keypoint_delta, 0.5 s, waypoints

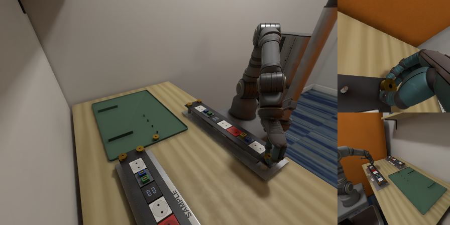R 295 381 324, 1 100 -1, -15 -1 -99, 18, tips 13 25 104, 18 55 105, 3 55 105. Base. Camera 453, -2 55 83, 100 3 0

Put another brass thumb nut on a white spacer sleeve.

R500507500499500496500500505t499499500i500499500m500500500 B500500500
